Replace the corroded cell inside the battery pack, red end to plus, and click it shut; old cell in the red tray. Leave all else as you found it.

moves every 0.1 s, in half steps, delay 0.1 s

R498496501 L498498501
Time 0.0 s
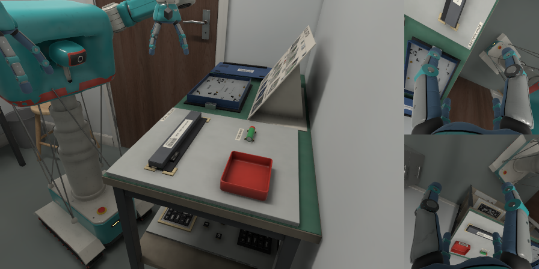C532 R414539353500600501557499582126t500427623i572500623m500572623r428500623e342496352 L473542450499600499443499418126t500573623i573500623m500427623r427500623e479506521

B504500503
B514500510
R502500499 L502498499 B528501521
R506502500 B540501531
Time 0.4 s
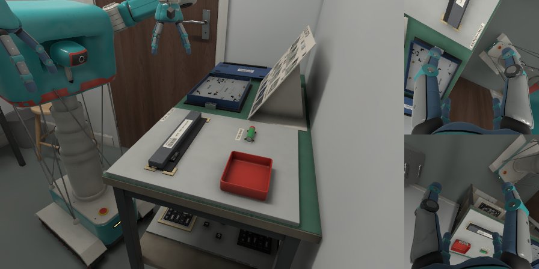C532 R419538352500600501556499583126t500427623i572500623m500572623r428500623e346496351 L476542450500600499445499417126t500573623i573500623m500427623r427500623e481506520

B550502537
L501498502 B557503541
R503498501 B560505540
B560506535
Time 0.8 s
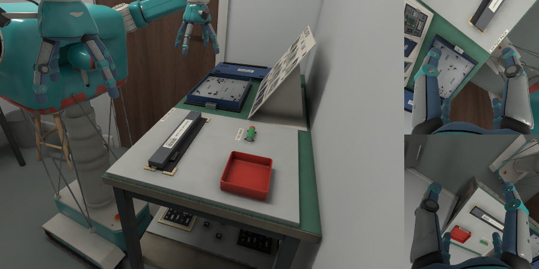C532 R455538349500600501544499590126t500427623i572500623m500572623r428500623e379496339 L499542453500600499456499410126t500573623i573500623m500427623r427500623e493506523

B556507526
B548507515
R494496500 L496496500 B537508504
B524509493
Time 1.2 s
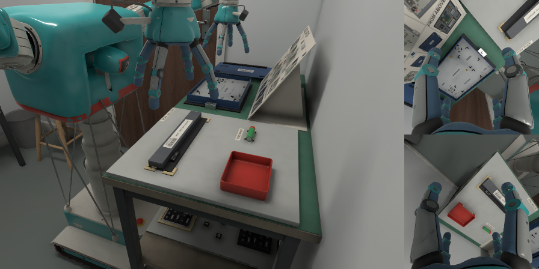C532 R493539350499600501532499595126t500427623i572500623m500572623r428500623e420496329 L522543459499600499469499405126t500573623i573500623m500427623r427500623e506506529

hold
hold
R491494499
hold
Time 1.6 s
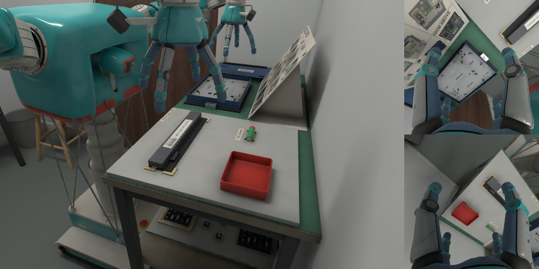C532 R492538346500600501534499594126t500427623i572500623m500572623r428500623e423496327 L524542455500600499466499406126t500573623i573500623m500427623r427500623e513506525

hold
hold
R496496500
hold
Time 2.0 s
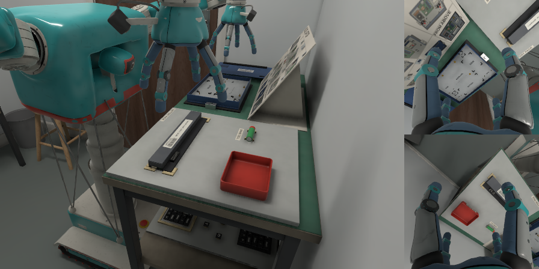C532 R493539346500600501534499594126t500427623i572500623m500572623r428500623e424496327 L525542455500600499466499406126t500573623i573500623m500427623r427500623e513506525

hold
hold
R489516515500486500500t500504500i496500500m500496500r504500500 L489502489500484500500t500496500i496500500m500504500r504500500 B500500500
R482534529500474500500t500512500i488500500m500488500r512500500 L481510475500466500500t500488500i488500500m500512500r512500500
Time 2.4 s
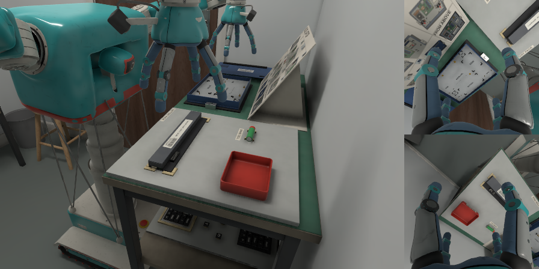C532 R493539347500600501533499594126t500428623i572500623m500572623r428500623e423496327 L525543455499600499468499405126t500573623i573500623m500427623r427500623e513506525

R480538530500472500500t500512500 L474516463500452500500t500488500i488500500m500512500r512500500
R481532527500474500500t500510499i490500499m500490499r510500499 L467518457499442498500t500490500i489500500m500511500r511500500
R482530529499474498500t500506499i490500499m500490499r510500499 L463518452499436498500t500494500i489500500m500511500r511500500
R483530527499474498500t500505500i489500500m500489500r511500500 L462520451500432500500t500495500i489500500m500511500r511500500
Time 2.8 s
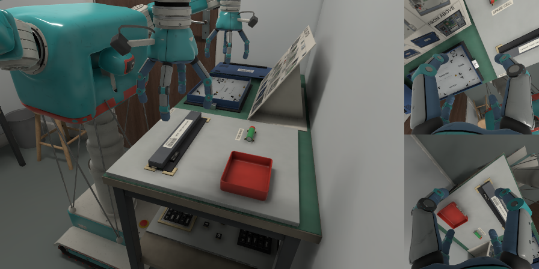C532 R489547353500600501513500599103t500442623i558500623m500558623r442500623e422499325 L519547447500600499505499400104t500559624i558500623m500442624r442500624e513506519

R483534527500474500500t500505500i488500500m500488500r512500500 L463522448500430500500t500495500i489500500m500511500r511500500
R484536528500470500500t500506500i488500500m500487500r513500500 L463522448500430500500t500494500i490500500m500510500r510500500
R482538529500468500500t500507500i495500500m500495500r505500500 L461522447499428498500t500493500i496500500m500504500r504500500
R481538527500470500500t500508500i495500500m500495500r505500500e501508497 L462522449499428498500t500492500i496500500m500504500r504500500
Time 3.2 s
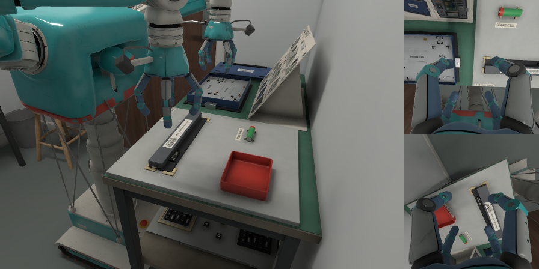C532 R485556359500600500491500600083t500448623i545500623m500544623r456500623e422501324 L511552435500600500555500416084t500552624i546500624m500454624r454500624e512505509

R484538524500474500500t500509500m500497500r503500500 L464522450499430498500t500499500i499500500m500501500r501500500e485490452
R488536522500480500500t500500501i494500499m500494499r506500499 L466522454500430500500t500495500i485500498m500515498r515500498
R487538521500482500500t500512498i477500495m500478495r522500495 L466522455498430501500t500499500i498500500m500502500r502500500
R488538518500482500500t500504500i496500500m500496500r504500500 L469524456498430501500t500496500i501500500m500499500r499500500
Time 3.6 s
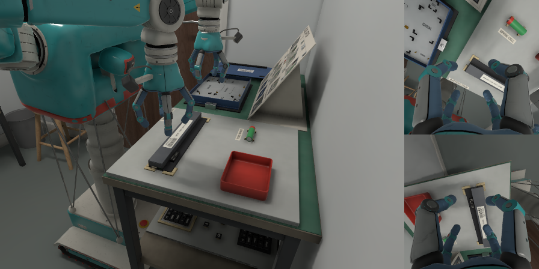C532 R482565364500600500473500596071t500455624i539500623m500539623r461500623e422504323 L504558424500600500590500456071t500546624i538500623m500462623r462500623e509504498

R490534517500482500500t500515497i486500497m500486497r514500497 L468530453499430498500
R492530512500482500500t500498501i511500502m500511502r489500502 L463538448499430498500
R493528509500482500500 L461548447500432500500
R495526509500484500500t500493501 L462556451500436500500
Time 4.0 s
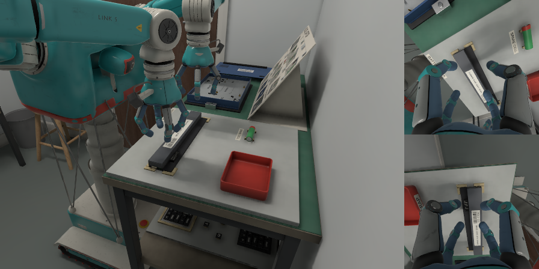C532 R480573367500600500460500592055t500464623i532500622m500532622r468500622e424507322 L497566413500600500600500507072t500543624i542500623m500458623r458500623e505505487

R494522507500490500500 L471550462499444498500
R494516507 L480538473497454499500
R496514506 L483530479498472501500
R496512506 L484526483500488500500
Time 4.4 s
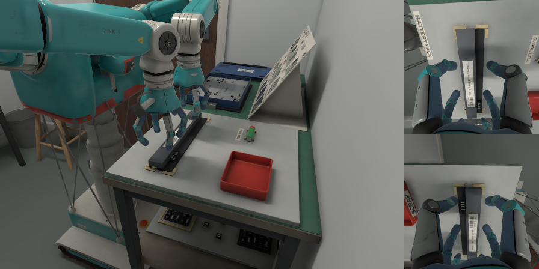C532 R479578369500600500454500589068t500459623i540500623m500540623r460500623e425509322 L491576405500600500590500544072t500543624i542500623m500458623r458500623e501509477

R497506503 L491514489
L497502497
hold
hold
